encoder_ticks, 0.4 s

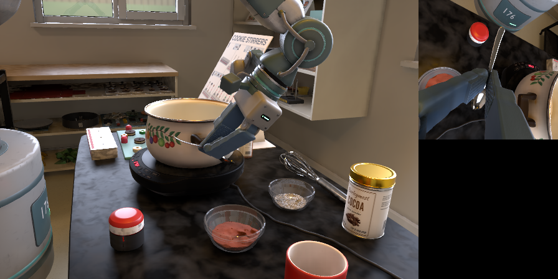R joints 19 43 90 6 83 -23, 475 -123 169, -54 29 -79, 6 95 30, 3. Torso joints 146. Base. Camera 284 -710 397, 29 90 -32, 95 -30 2
2260,2543,3074,2115,2995,1788,3,146,0,0,2048

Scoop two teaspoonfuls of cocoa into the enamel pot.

2307,2556,3114,2073,2856,1597,0,146,0,0,2048
